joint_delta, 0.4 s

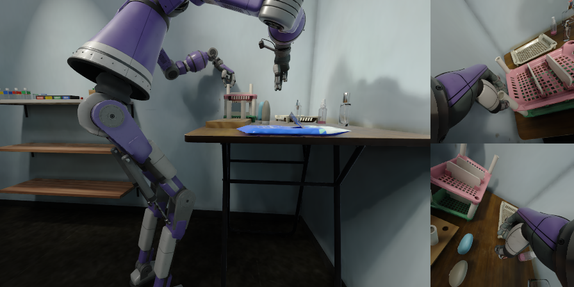R joints 63 58 -40 109 62 -64 8, 516 -232 918, 0 0 -100, 87 50 0, 24, tips 15 27 124, 24 66 125, 7 66 125, -10 40 66. L joints 77 37 -32 87 60 -78 -6, 610 201 975, 0 -2 -100, -84 54 -1, 14, tips 15 -30 124, 23 -59 125, 6 -60 125, -11 -43 56. Torso joints 437. Base. Camera -280 -763 806, 62 77 -16, 78 -63 0

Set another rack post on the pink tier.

R502497499497500498499501t500500500i500500500m500500500r500500500 L493499498493498506494486t501486496i499507498m500507498r500500500 B500500500
